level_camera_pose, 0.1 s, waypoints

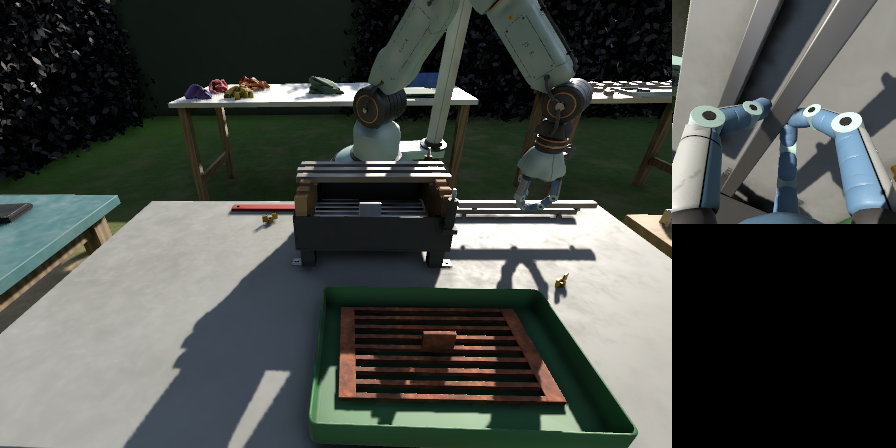R 457 387 746, 0 99 13, -4 13 -99, 12, tips 0 -21 145, 6 9 141, -6 9 141. Base. Camera 451, -1 50 87, 100 2 0
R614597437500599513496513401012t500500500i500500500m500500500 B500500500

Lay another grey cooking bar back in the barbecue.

R614591437501599513496513401000t500524487i484485486m516485486
